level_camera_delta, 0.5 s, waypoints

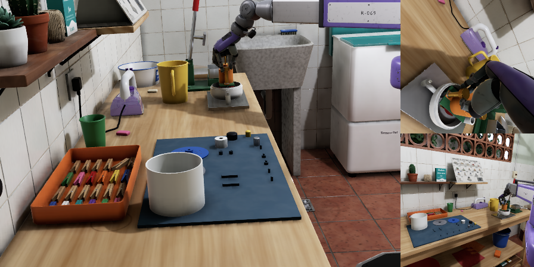R 75 371 1859, 6 96 26, -100 8 -4, 16, tips 11 31 122, 24 63 123, 6 62 122, -8 30 72, -16 31 63. Base. Camera 513, -2 32 95, 100 6 0

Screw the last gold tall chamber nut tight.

R499500502502582500484t510518493i498490497m500494497r500498493l501500494 B500500499
